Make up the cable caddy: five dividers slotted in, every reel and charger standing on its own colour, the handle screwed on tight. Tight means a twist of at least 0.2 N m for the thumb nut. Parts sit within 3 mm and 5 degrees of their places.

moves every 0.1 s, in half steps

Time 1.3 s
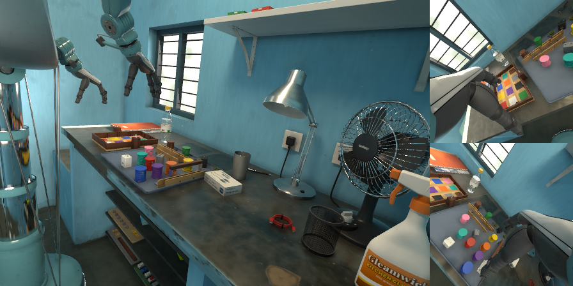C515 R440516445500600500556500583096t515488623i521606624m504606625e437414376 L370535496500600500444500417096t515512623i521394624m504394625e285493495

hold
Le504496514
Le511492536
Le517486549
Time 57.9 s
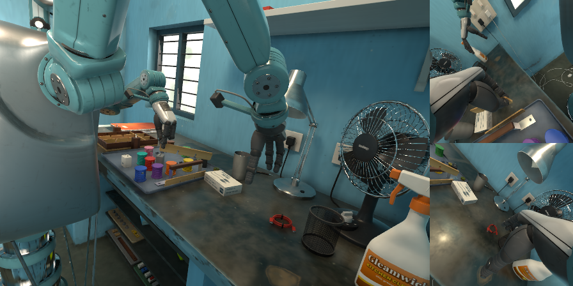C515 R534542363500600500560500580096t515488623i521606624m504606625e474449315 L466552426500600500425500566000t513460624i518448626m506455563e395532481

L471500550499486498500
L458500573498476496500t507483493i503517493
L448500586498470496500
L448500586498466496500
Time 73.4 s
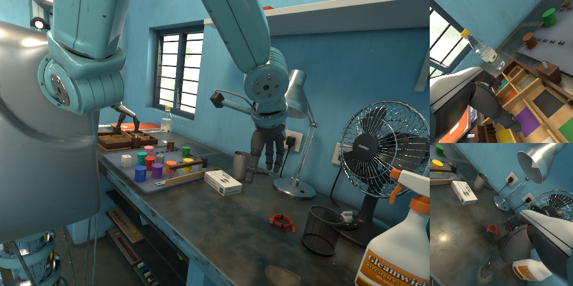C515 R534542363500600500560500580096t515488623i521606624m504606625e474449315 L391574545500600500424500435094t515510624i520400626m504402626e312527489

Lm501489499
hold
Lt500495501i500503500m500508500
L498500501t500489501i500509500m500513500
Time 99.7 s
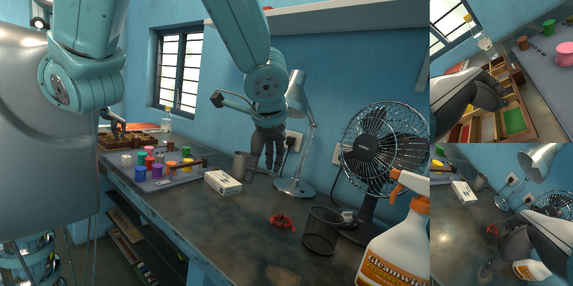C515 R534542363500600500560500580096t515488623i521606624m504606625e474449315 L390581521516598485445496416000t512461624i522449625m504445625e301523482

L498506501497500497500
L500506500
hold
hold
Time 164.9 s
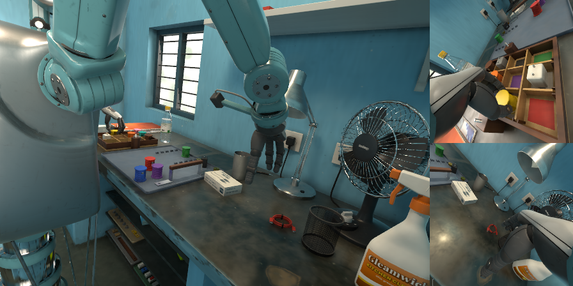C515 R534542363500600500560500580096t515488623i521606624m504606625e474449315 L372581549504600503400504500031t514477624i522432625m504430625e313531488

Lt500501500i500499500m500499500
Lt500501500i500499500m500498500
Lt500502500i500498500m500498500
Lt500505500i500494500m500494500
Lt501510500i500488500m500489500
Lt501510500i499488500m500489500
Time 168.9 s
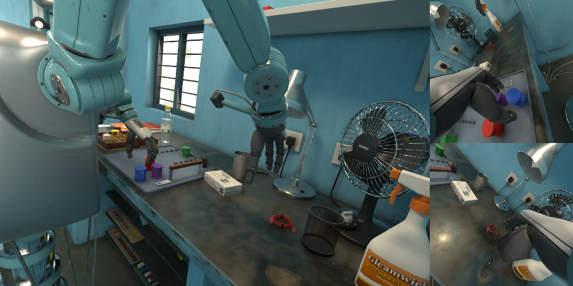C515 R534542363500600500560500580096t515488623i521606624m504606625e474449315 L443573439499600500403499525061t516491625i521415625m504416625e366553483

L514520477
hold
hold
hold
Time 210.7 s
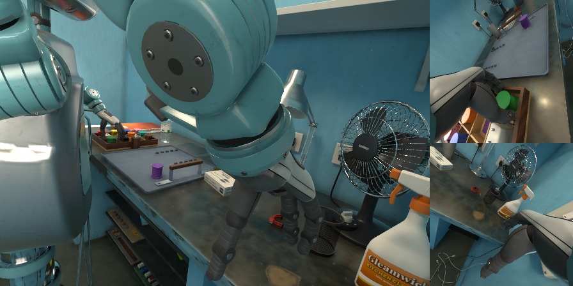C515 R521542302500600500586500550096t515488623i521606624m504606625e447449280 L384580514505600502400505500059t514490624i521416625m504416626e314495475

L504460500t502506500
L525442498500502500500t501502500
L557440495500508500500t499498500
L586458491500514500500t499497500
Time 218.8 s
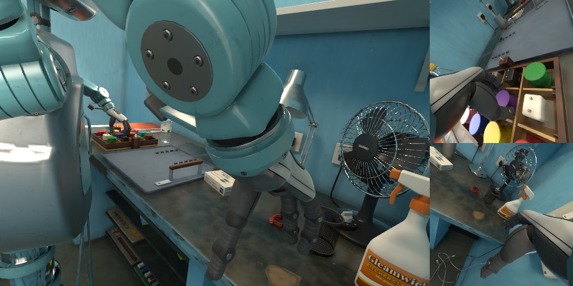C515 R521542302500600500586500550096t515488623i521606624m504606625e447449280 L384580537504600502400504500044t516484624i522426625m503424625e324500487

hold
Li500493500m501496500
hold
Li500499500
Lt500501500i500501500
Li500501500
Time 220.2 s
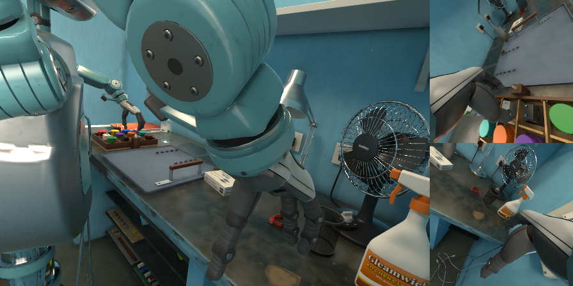C515 R521542302500600500586500550096t515488623i521606624m504606625e447449280 L406567529504600502401503510054t515488624i521419625m504418625e328499490

L609500459498520501500
L608500457500520500500
L604500453500520500500
L600500448500522500500
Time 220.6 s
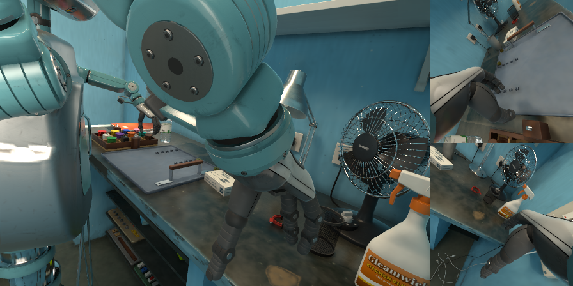C515 R521542302500600500586500550096t515488623i521606624m504606625e447449280 L428567520503600501403503524054t515488624i521419625m504418625e341507499

L597498443500524500500
L595498437500524500500
L589500429500524500500
L584500422498524501500e581528515
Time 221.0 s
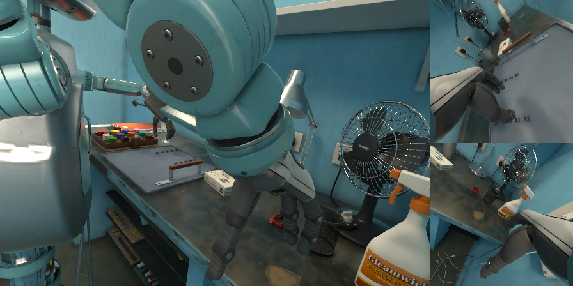C515 R521542302500600500586500550096t515488623i521606624m504606625e447449280 L448567507502600501409502541054t515488624i521419625m504418625e357515504

L580500417499522503500e581522511
L573500412501522502500e577518506
L566500406500522500500
L561498404500522500500
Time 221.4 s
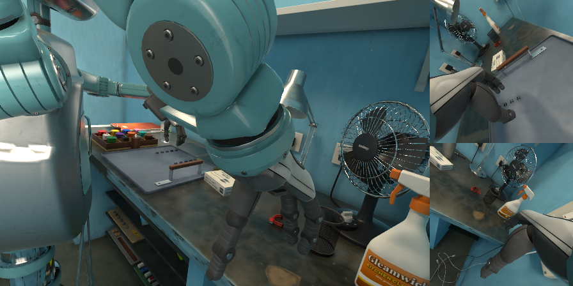C515 R521542302500600500586500550096t515488623i521606624m504606625e447448280 L464567488501600500417501555054t515488624i521419625m504418625e374520506

L556500404500520500500
L555500402500518500500
L555502400500516500500
L555504400500514500500e582510478
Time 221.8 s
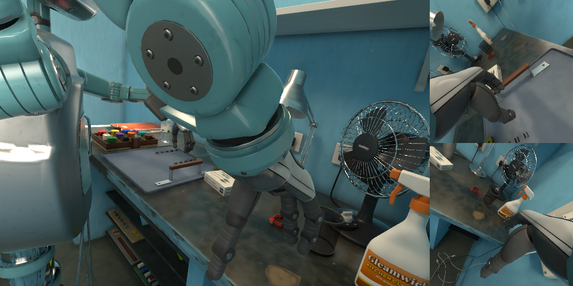C515 R521542302500600500586500550096t515488623i521606624m504606625e447448280 L476567467500600500425500566054t515488624i521419625m504418625e391524503

L548510414500510500500e571508478
L535518435500506500500
L522520460498504501500
L508512483
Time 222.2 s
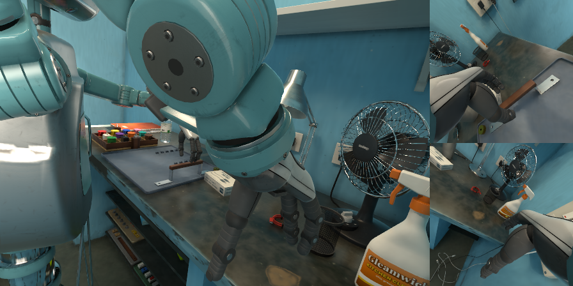C515 R521542302500600500586500550096t515488623i521606624m504606625e447449280 L484570453499600500429500570054t515488624i521419625m504418625e403526499

L500504496
hold
hold
L501516502501500497500t500495500i500506500m500505500
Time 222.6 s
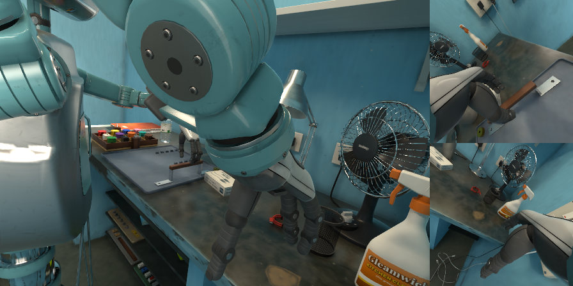C515 R521542302500600500586500550096t515488623i521606624m504606625e447449280 L484571452500600500429500570054t515488624i521419625m504418625e403526498

L501532502i500510500
L501534502t500495500i500505500m500505500
L501522502t500496500i500505500m500505500
L500512500t500496500m500505500
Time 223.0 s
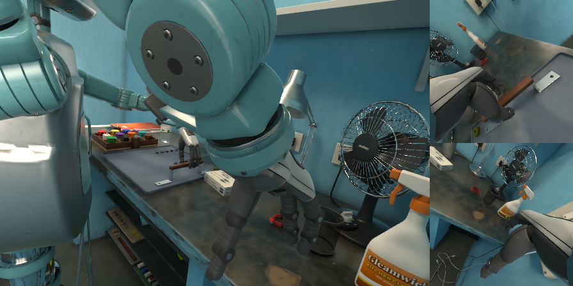C515 R521542302500600500586500550096t515488623i521606624m504606625e447449280 L484577453501600500429500570042t515482624i521427626m504425625e403529498

Lt500496500i500502500
Lt500499500i500501500m500501500
Lt500493499i500505499m500503499
Lt500493500i500507500m500507500
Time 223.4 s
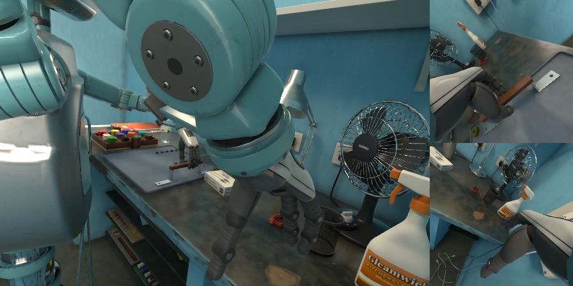C515 R521542302500600500586500550096t515488623i521606624m504606625e447449280 L484577452501600500429500571031t515477624i521432625m504430625e403529498

Lt500489501i501506501m499507502
Lt500490501i501506500m499507501
Lt501488500i500506500m500509499
Lt501490499i499507500m501510498
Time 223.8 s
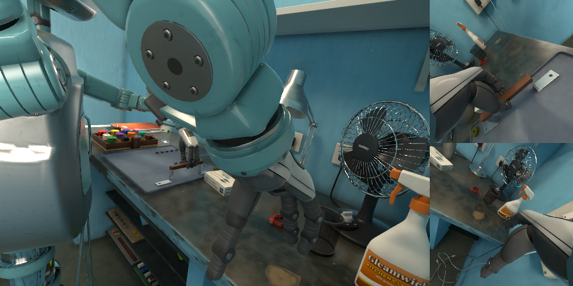C515 R521542302500600500586500550096t515488623i521606624m504606625e447449280 L484577452501600500429500571014t515467626i522438626m504438626e403529498

Lt502484497m501510498
Lt502479494i500507499m500511496
Lt501478494i500509498
hold
Lt500478493
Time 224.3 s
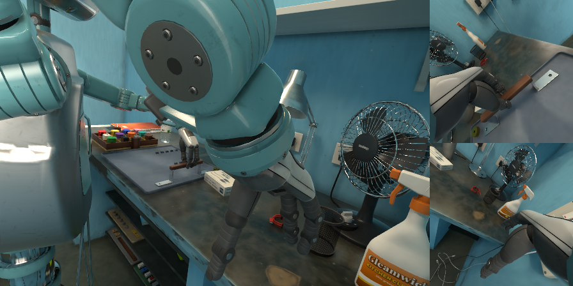C515 R521542302500600500586500550096t515488623i521606624m504606625e447449280 L484577452501600500429500571012t515466626i522438627m503439627e403529498

Lt499478493
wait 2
L500472500500498500500
L499440503500494500500
L492410508500488500500
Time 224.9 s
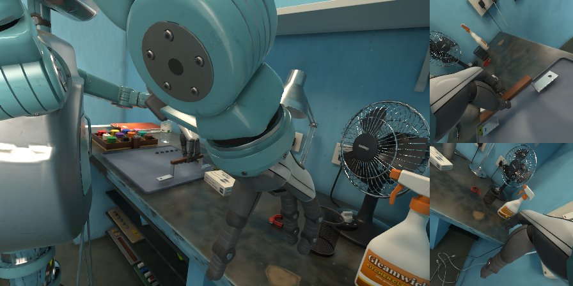C515 R521542302500600500586500550096t515488623i521606624m504606625e447449280 L484569453501600500427500568012t515466626i522438627m503439627e403527499

L479402518500480500500e478448520
L458416540500474500500
L439440559500470500500
L426468571498468501500
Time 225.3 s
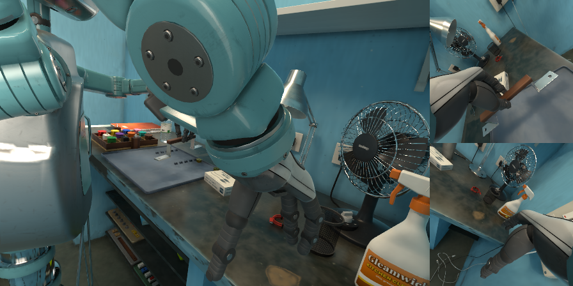C515 R521542302500600500586500550096t515488623i521606624m504606625e447449280 L474553462501600501415501553012t515466626i522438627m503439627e392518504

L422488576499466503500
L422498576499462503500
L423500575500462500500
L426500571500462500500
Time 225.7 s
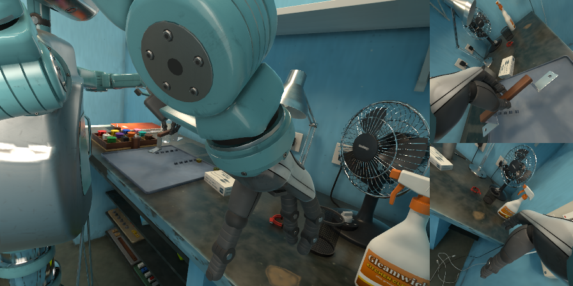C515 R521542302500600500586500550096t515488623i521606624m504606625e447449280 L457552478501600500404501528012t515466626i522438627m503439627e369514506

L428500570501462502500
L430500570501462502500
L429500568500462500500
L429500568500462500500
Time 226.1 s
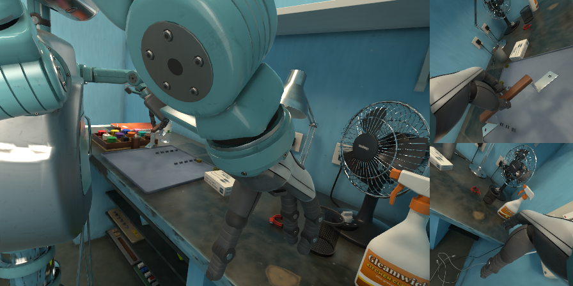C515 R521542302500600500586500550096t515488623i521606624m504606625e447449280 L442552493501600500400501499012t515466626i522438627m503439627e348509502

L429500568501462502500
L430500570499462503500
L428500570498462501500
L426500571500462500500e441480460
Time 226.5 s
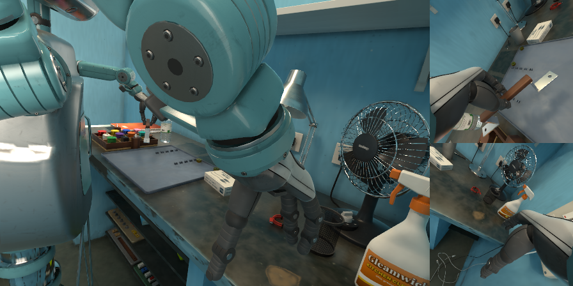C515 R521542302500600500586500550096t515488623i521606624m504606625e447449280 L427552508500600500404500472012t515466626i522438627m503439627e333502494

L424500572503462501500
L423498575501462502500
L421500578500464500500
L421500578500466500500
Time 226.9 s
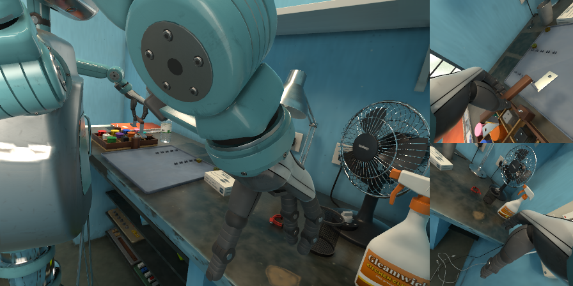C515 R521542302500600500586500550096t515488623i521606624m504606625e447449280 L410552524500600500415500447012t515466626i522438627m503439627e323498486

L418500577501468502500
L420502576501472502500e479494476
L423506575500476500500e484500483
L439516559502482499500e492502491
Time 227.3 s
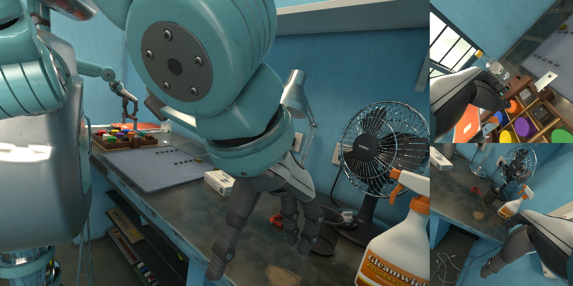C515 R521542302500600500586500550096t515488623i521606624m504606625e447449280 L394553540500600500427500431012t515466626i522438627m503439627e319496481

L456522543503490501500
L478516520501496502500
L494506507
hold
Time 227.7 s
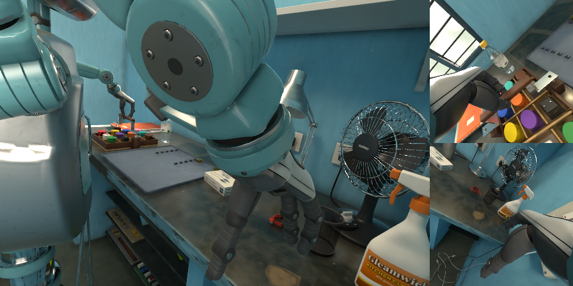C515 R521542302500600500586500550096t515488623i521606624m504606625e447449280 L390556544500600500429500429012t515466626i522438628m503439627e318496480

hold
hold
L499500498501502497500
L499500498500506496500
L499500498500504496500
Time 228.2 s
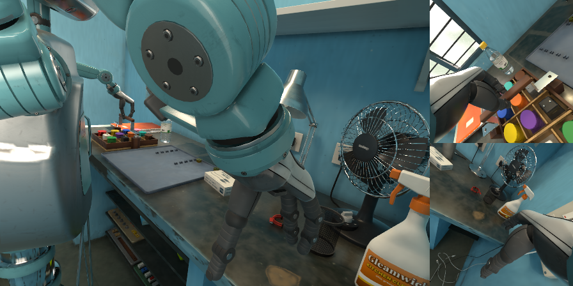C515 R521542302500600500586500550096t515488623i521606624m504606625e447449280 L390556543502600500428501431012t515466626i522438628m503439627e318497480

L500502500
L500504500
L500506500
L500510500
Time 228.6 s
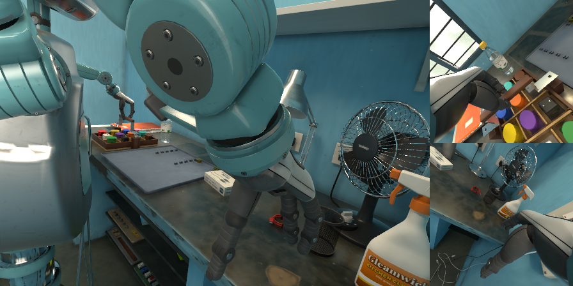C515 R521542302500600500586500550096t515488623i521606624m504606625e447449280 L390557543502600500428502431012t515466626i522438628m503439627e318497480

L500510500
L500510500
L500510500
L500510500
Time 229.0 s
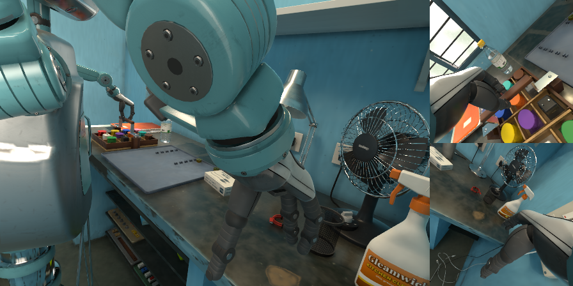C515 R521542302500600500586500550096t515488623i521606624m504606625e447449280 L389560543502600500428502431012t515466626i522438627m503439627e318497480

L500510500
L500510500
L499510498
hold
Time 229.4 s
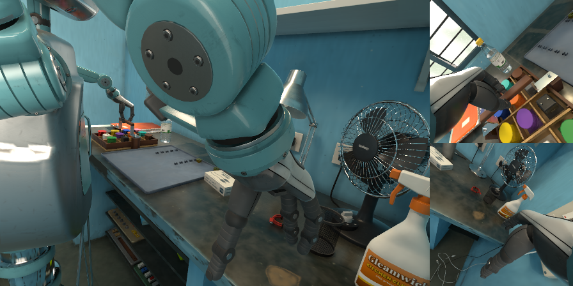C515 R521542302500600500586500550096t515488623i521606624m504606625e447449280 L389562543502600500428502431012t515466626i522438628m503439627e318497480

L500502500
hold
hold
Lt498494498i499507498m501508497
Lt499498499i500502499m500503499
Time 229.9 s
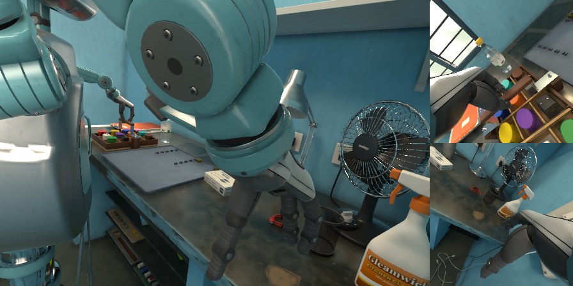C515 R521542302500600500586500550096t515488623i521606624m504606625e447449280 L389562543502600500428502431014t514468626i522439627m503439627e318497480

Lt500499500i500499500m500499500
Lt500499500i500497500m500498500
Lt500500499i500497500m500497500
Lt500502500i500497500m500498500
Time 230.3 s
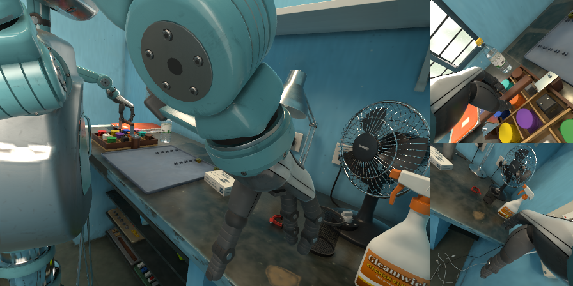C515 R521542302500600500586500550096t515488623i521606624m504606625e447449280 L389562543502600500428502431017t514468626i522436627m503436627e318497480

Lt500506499i500496499m500495499
Lt501508499i499495499m501492499
Li499495499m501493499
Li499498499m501498499
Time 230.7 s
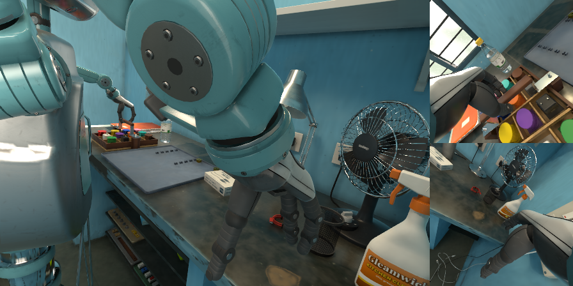C515 R521542302500600500586500550096t515488623i521606624m504606625e447449280 L389562543502600500428502431031t515476625i521430626m504429626e318497480

Lt500501499m500502499
Lt500499499
Li500501500
hold
L502496499
L509472496
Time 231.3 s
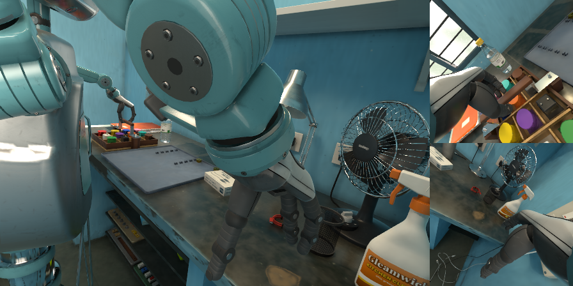C515 R521542302500600500586500550096t515488623i521606624m504606625e447449280 L390561543502600500428502431029t515475624i521431625m504431625e318497480

L523452492
L556462482500496500500
L590484472500492500500
L607496466500490500500
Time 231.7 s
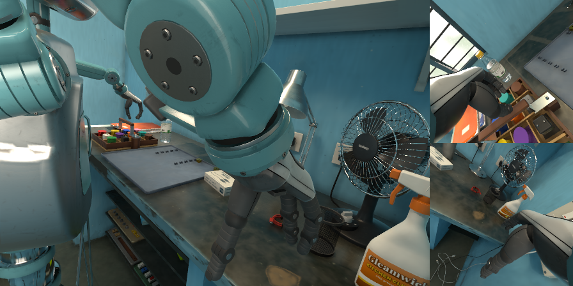C515 R521542302500600500586500550096t515488623i521606624m504606625e447449280 L404555539502600500431502428029t515475624i521431625m504431625e322497484

L610498463500488500500
L610498463500486500500
L609500464500484500500
L609502464500482500500
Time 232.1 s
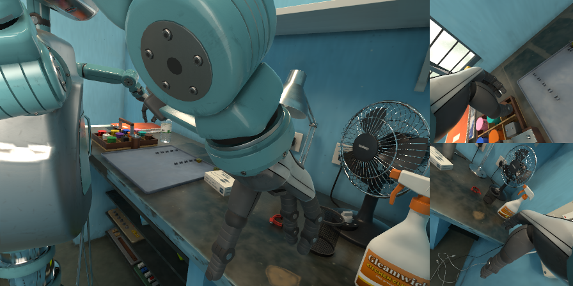C515 R521542302500600500586500550096t515488623i521606624m504606625e447449280 L427554531502600500439501421029t515475624i521431625m504431625e336503496

L608500462500482500500
L606500458500482500500
L607500456500482500500e618532531
L606500452500480500500
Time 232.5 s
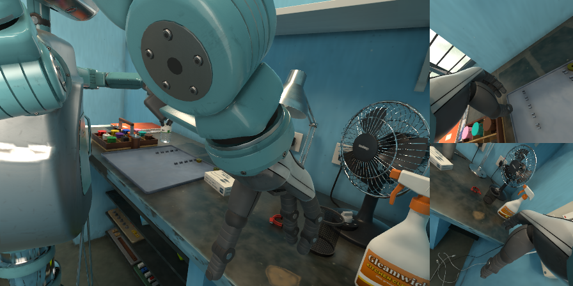C515 R521542302500600500586500550096t515488623i521606624m504606625e447449280 L450554522502600500450501413029t515475624i521431625m504431625e360512505

L603498451500480500500
L601500447500480500500
L600500444501480502500
L598500440501480502500
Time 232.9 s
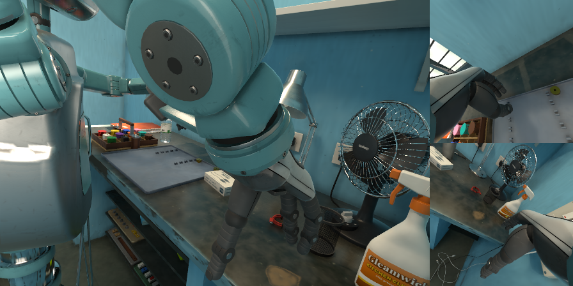C515 R521542302500600500586500550096t515488623i521606624m504606625e447448280 L471554511501600500464500407029t515475624i521431625m504431625e387517505

L597500438500480500500
L594502435500482500500e618498455
L593500433502482499500
L592500432502482499500
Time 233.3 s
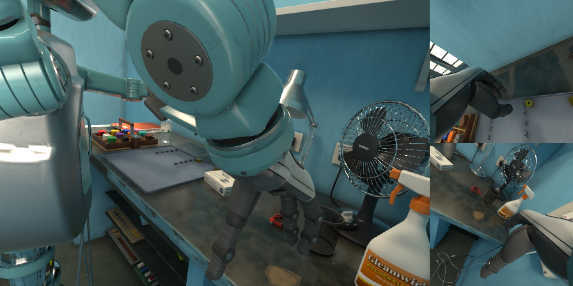C515 R521542302500600500586500550096t515488623i521606624m504606625e447449280 L491554497500600500478500403029t515475624i521431625m504431625e413518496

L592500430500482500500
L592500430500482500500
L588504431500484500500
L571532443500486500500
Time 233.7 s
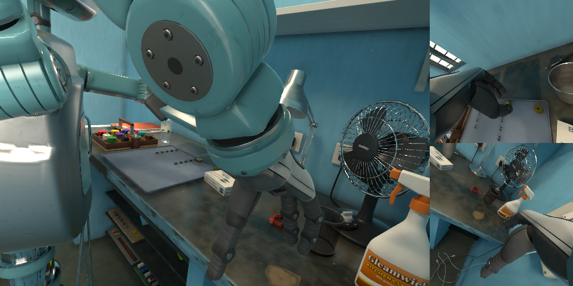C515 R521542302500600500586500550096t515488623i521606624m504606625e447449280 L510555483499600500490500400029t515475624i521431625m504431625e435516477

L554562459501488497500
L528592479501488497500
L510604493501490497500e512538462
L501594502500492500500
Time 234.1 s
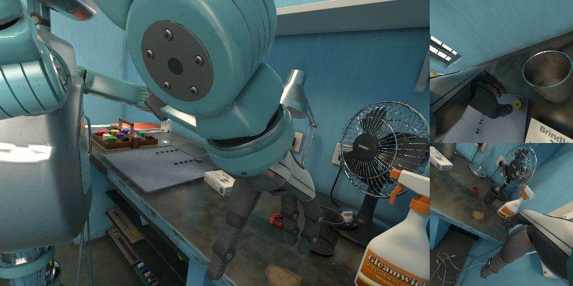C515 R521542302500600500586500550096t515488623i521606624m504606625e447449280 L515574479500600500499500400029t515475624i521431625m504431625e442521463

L499570503
L500542500
hold
hold
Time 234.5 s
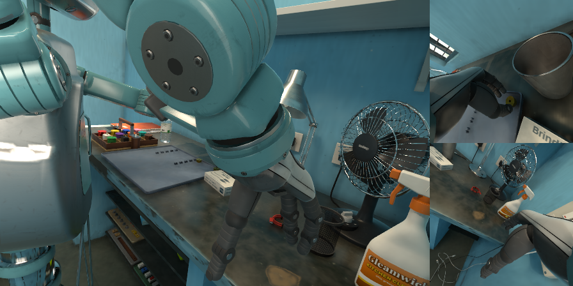C515 R521542302500600500586500550096t515488623i521606624m504606625e447448280 L515582479500600500500500400029t515475624i521431625m504431625e443525459

hold
L499510503
L499520503499500498500
L500526500e501504497
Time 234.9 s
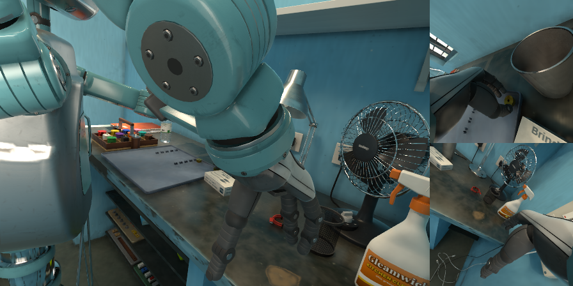C515 R521542302500600500586500550096t515488623i521606624m504606625e447448280 L515584479500600500500500400029t515475624i521431625m504431625e442526459

L500524500e502502495
L501518502e503504492
L501512502e502504495
L500506500
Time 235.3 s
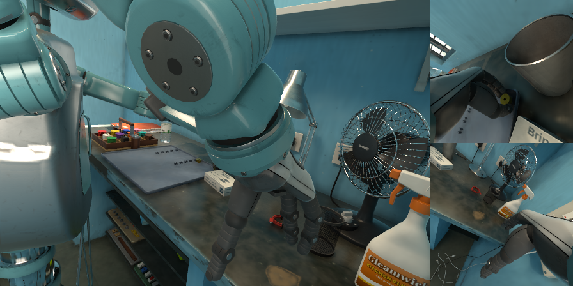C515 R521542302500600500586500550096t515488623i521606624m504606625e447449280 L515588479500600500500500400028t515475624i521432625m504431625e443527458

hold
L500502500
Li501498500
Lt500498500i501502500m500503500
L500504500t500496500i500504500m500505500
L500506500t500496500m500505500
Lt500496500i500504500m500505500
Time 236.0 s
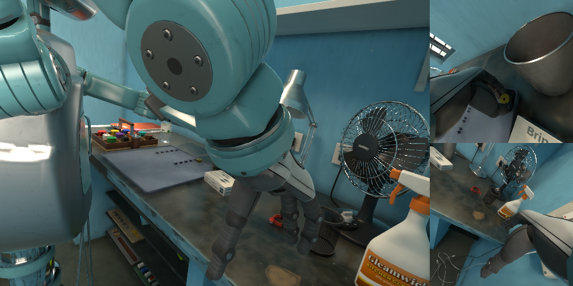C515 R521542302500600500586500550096t515488623i521606624m504606625e447449280 L515588479500600500500500400022t515473624i521435625m504435625e443527458

Lt500501500i500499500m500505500
Lm500503500
Lt500494499i500504499m500501499
Lt501488497i500507498m500501498
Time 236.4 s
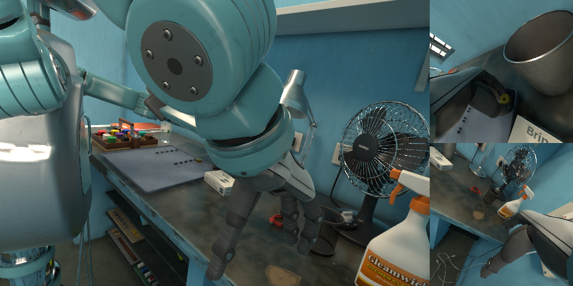C515 R521542302500600500586500550096t515488623i521606624m504606625e447449280 L515588479500600500500500400021t515473624i521435625m504438626e443527458

Lt501490498i500506499
Lt501490497i499506498m501502499
L501494502t501490497i499507498m501503499
L501474502
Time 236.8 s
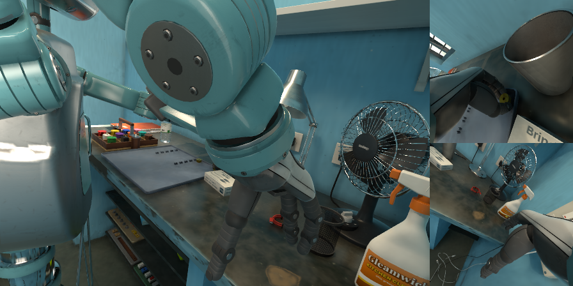C515 R521542302500600500586500550096t515488623i521606624m504606625e447449280 L515588479500600500500500400019t515471624i521436625m504438625e443527458

L500448500i500508498
L500424500t501490498
L500408500
L500404500t501489497
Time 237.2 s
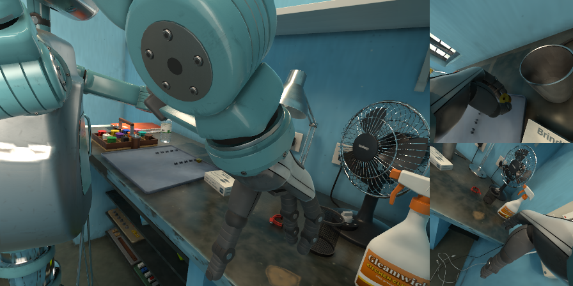C515 R521542302500600500586500550096t515488623i521606624m504606625e447449280 L515573479501600500500500400019t515471624i522436625m504438625e442521463

L500408500t501488497i499509498
L500424500m500504499
L500444500t501487497i499509497e503464503
L500470500
